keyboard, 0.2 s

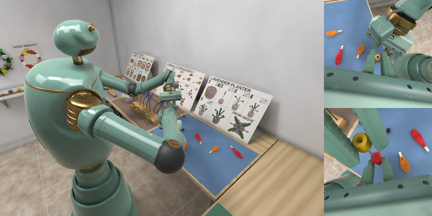R 42 589 745, 13 80 59, 98 -1 -20, 19. L 45 491 755, 9 78 -61, -99 1 -13, 14. Base. Camera 688, -1 51 86, 100 2 0

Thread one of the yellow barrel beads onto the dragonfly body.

R> x18 L> f4 w1 x14
